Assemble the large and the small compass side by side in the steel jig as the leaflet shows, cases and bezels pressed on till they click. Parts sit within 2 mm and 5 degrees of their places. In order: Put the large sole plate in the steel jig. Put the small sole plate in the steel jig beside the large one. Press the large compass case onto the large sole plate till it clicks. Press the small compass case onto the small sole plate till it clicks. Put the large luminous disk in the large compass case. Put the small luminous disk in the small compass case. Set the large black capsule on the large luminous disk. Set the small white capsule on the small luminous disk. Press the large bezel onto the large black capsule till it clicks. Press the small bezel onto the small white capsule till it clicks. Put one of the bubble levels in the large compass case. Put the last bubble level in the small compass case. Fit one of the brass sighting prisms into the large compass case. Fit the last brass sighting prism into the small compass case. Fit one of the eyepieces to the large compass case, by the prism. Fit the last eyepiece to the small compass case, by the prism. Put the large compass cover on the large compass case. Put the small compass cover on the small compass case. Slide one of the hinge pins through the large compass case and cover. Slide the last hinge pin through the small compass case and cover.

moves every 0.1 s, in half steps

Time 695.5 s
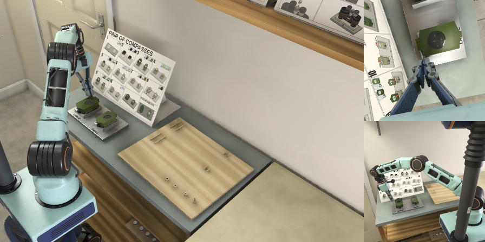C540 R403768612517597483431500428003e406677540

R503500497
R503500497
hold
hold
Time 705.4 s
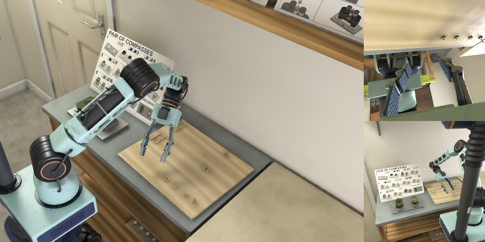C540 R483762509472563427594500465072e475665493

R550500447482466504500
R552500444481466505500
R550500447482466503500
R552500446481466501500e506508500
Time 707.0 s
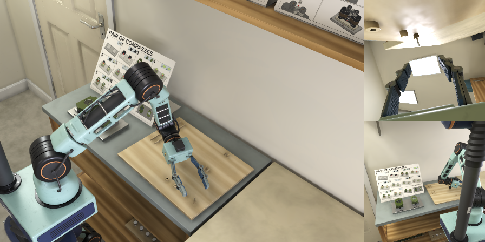C540 R518763473539525412591500541072e478669493

hold
R500500500
R500500500498500501500
hold
hold
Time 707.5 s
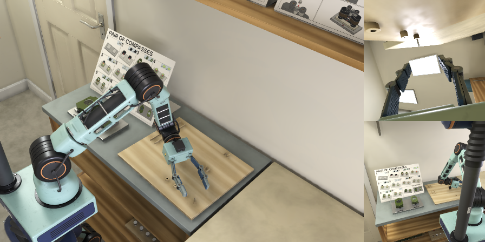C540 R518763473539524411591501541072e478669493

R500506500500500500460
R500512500500500500460
R500514500500500500460
R498514501500500500460
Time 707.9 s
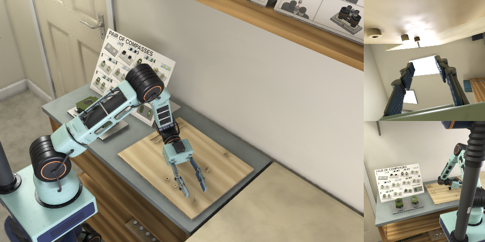C540 R518765473539524411591501541048e479671494

R498518501500500500465
R498522501
R500524500
R500522500
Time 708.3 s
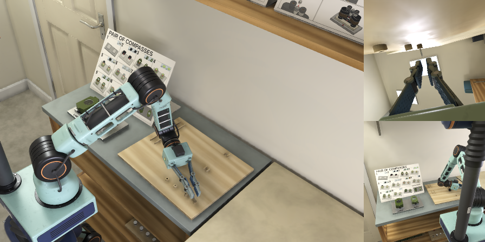C540 R518770473539524411591501541013e480675495

R501516502
R501510502
R500504500
hold
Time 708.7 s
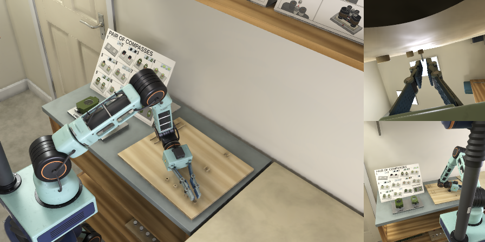C540 R518772473539524411591501541013e481677496

R500500500501500502487
R500500500
hold
hold
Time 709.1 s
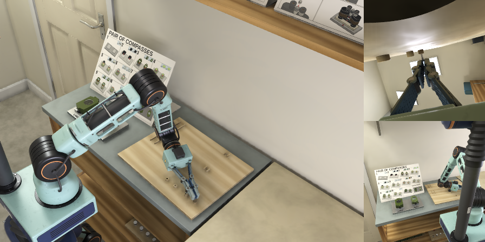C540 R518772473539524411591501541003e481676496

hold
hold
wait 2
R500488500
R498470501e493478488
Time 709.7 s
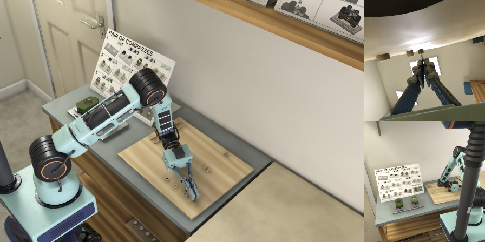C540 R518771473539524411591501541002e480675496

R496446506503500501500e483454479
R490432514505498502500e469436480
R470452539515496507500e463434482
R451482563526494514500e462444484
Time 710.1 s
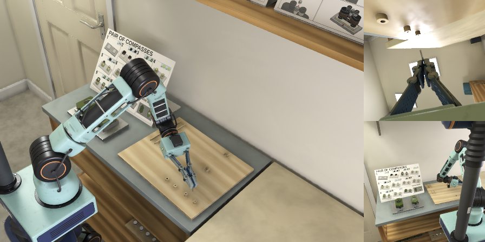C540 R515760477540532414590501543002e475663491

R444496577532492516500e463450486
R442500580532492518500e464454484
R444502577532494518500e468460482
R444502579533494520500e471464481
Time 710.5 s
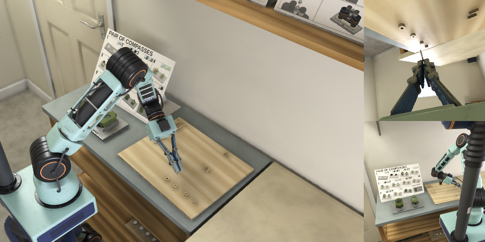C540 R502759494540556427587501549002e466653488

R442502580533492520500e473466480
R442502580533492520500e475470479
R442500580531492520500e477474479
R444500579532492522500e483480479
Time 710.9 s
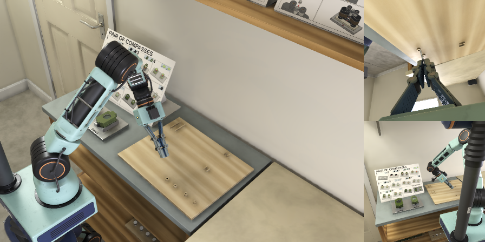C540 R489759511534577446584502555002e461646484

R444502579532492522500e487484477
R442500580532492522500e490488480
R441500582532492522500e496492482
R443500581532492522500e502496482
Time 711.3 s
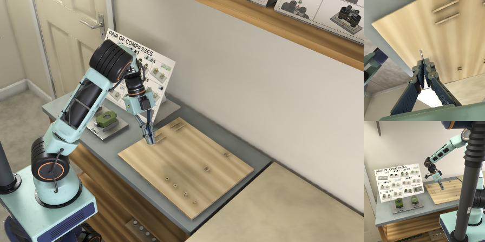C540 R476759529523592467579502561002e458643480

R444502579530492523500
R442500580531492525500
R442500580531492525500
R442500580529492525500
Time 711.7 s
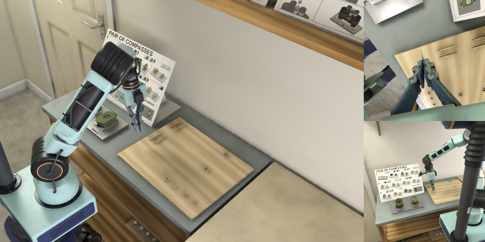C540 R462758546508599489575501566002e460644477

R441500582529492525500e537526495
R443500581529494525500
R447504574529494525500
R453512567526494522500
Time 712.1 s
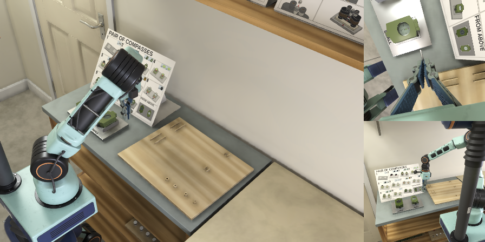C540 R450758563489599509571501570002e467649477

R469528544516496515500
R486544520
R498544505503500503500
R500534500
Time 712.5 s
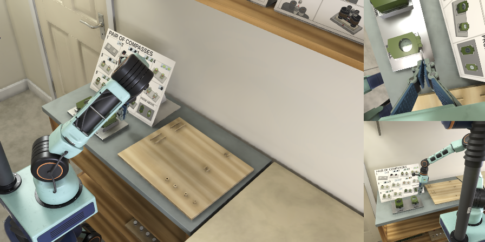C540 R445766569482597516570501572002e472655481

R499522498
R500514500
hold
hold
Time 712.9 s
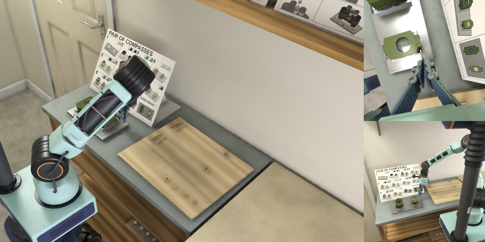C540 R445769569482597516570501572002e473656482

hold
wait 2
R497498503500498500500
R495496508502498499500
R495496508
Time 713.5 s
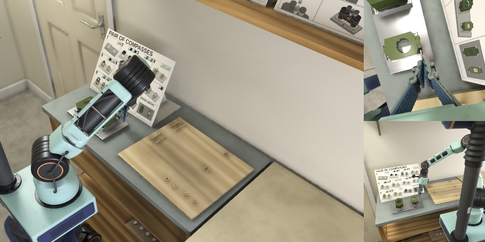C540 R445769569482597517569501572002e473656483

R496498506
R496500506
R495500504
hold
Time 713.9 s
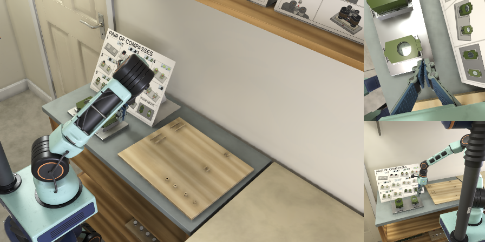C540 R443769571482597517569500572002e472656484

hold
hold
R499500503
R496500506
R494500507
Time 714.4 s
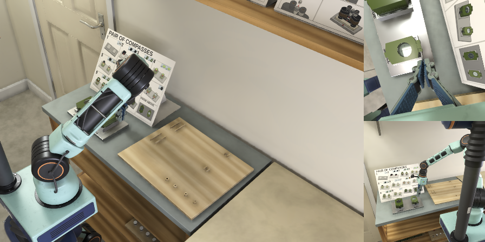C540 R443768571482597517569500572002e472656484

R494500507
hold
hold
hold
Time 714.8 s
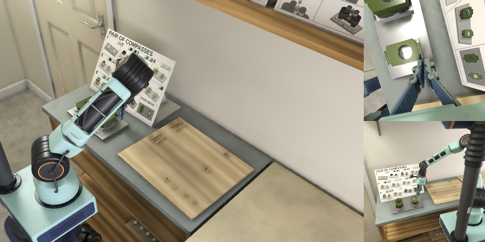C540 R442768572482597517569500572002e472656485

R500500500500500500510
R500500500500500500503
R500500496500500500540
R502500489500500500540
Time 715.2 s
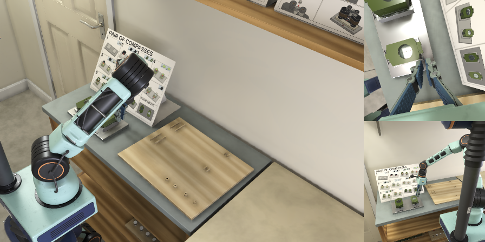C540 R442769571482597517569500572013e472656485

R498502484499500498540
R488502481497500499540e497494493
R484502480497500499540
R484502480499500498539
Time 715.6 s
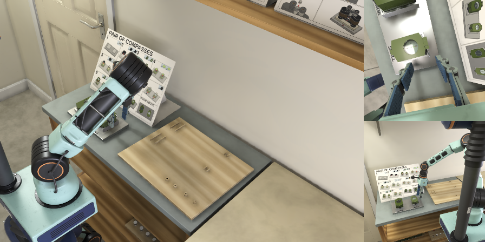C540 R440769567483597516569500572066e471655483

R484502480499500496500
R484502480497500497500
R487504483
R491502488
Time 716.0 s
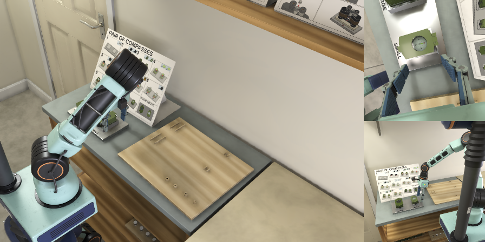C540 R437770563485598515569500572084e468651482

hold
hold
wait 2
R494502500
R488502502500498500500
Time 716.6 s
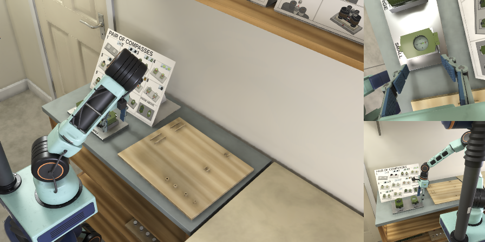C540 R436770563485598515569500572084e467651482

R491500504
R495498504
R497498503
R497498503
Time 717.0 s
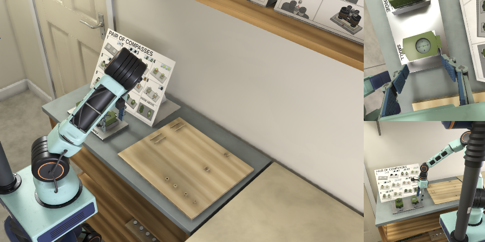C540 R435769563485598514569500573084e467651483

R496498506
R496498506
R501500502
R504500500
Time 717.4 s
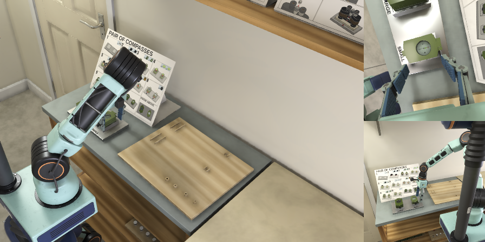C540 R434769564485598514569500573084e467651484

R504500500
hold
hold
R496500501
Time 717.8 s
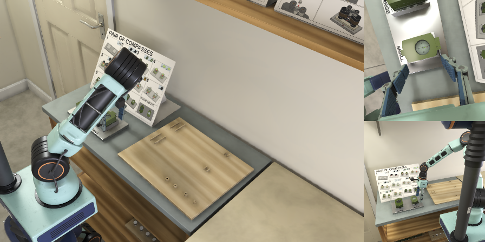C540 R435769564485598515569500573084e467651484

R493500503500498500500
R491500505
R490500508
R492500507
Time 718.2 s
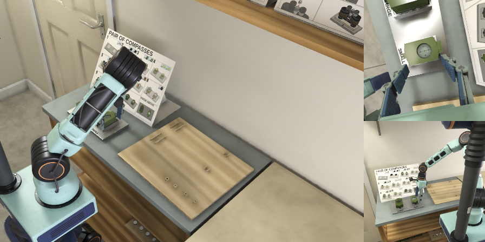C540 R433769566484598514568500573084e466651485

R492500507
hold
hold
hold
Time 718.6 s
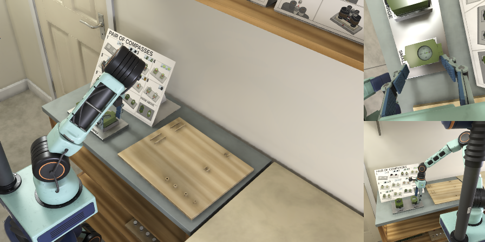C540 R432769566485598514568500573084e466652486

R503490497
R504476494499502498540
R502458495497506499540
R497448499497512497540
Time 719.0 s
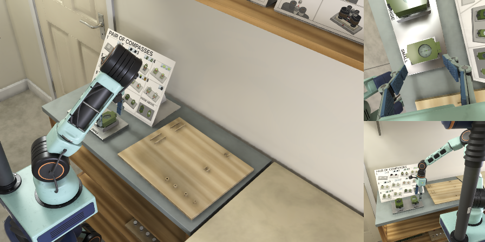C540 R433762565486598514571500571097e464649483

R486458508497522497540e469474497
R473474514494528496535
R469480520494528496500
R469480520494530496500
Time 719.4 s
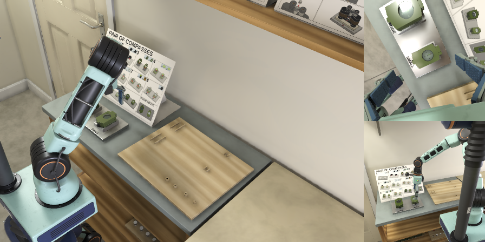C540 R427756568492599512584500555138e456643486

R471480520494530496500
R469480520492530497500
R469482520492530497500
R470482518492528497500
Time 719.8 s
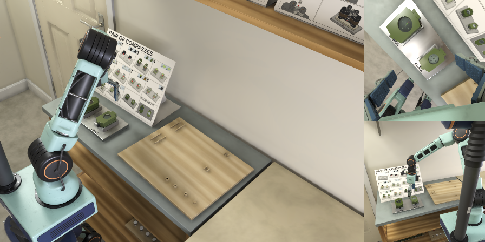C540 R420752573497600507594500534138e447641492

R470480518493528498500
R470480518493530498500
R470484518493528498500
R474486516494524500500
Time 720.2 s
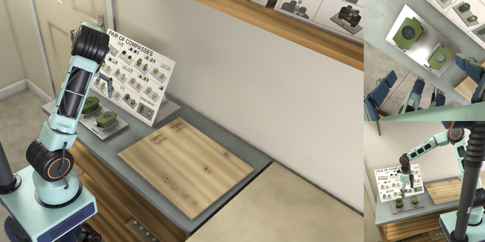C540 R414748576500600502599500513138e441641498

R481488512496518500500
R488492507497512499500
R493496505
R497498503500504500500
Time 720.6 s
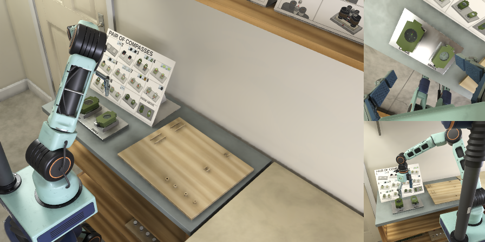C540 R411746578500600500600500504138e439642501

R498498501
R498498501
hold
hold
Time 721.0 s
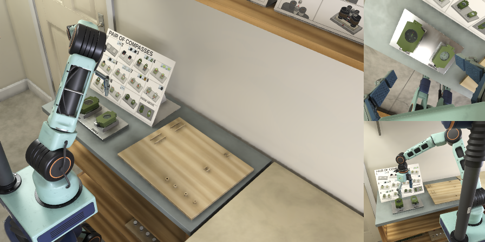C540 R411746578500600500600500504138e439642501

hold
hold
hold
hold
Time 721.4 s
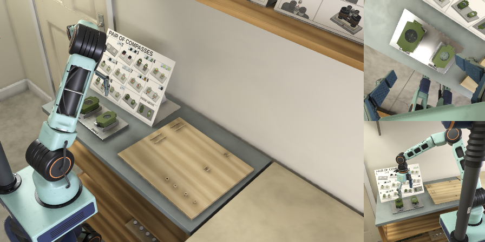C540 R411746578500600500600500504138e439642501

hold
hold
hold
hold
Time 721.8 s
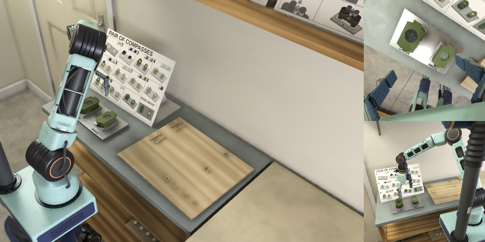C540 R411746578500600500600500504138e439642501

done
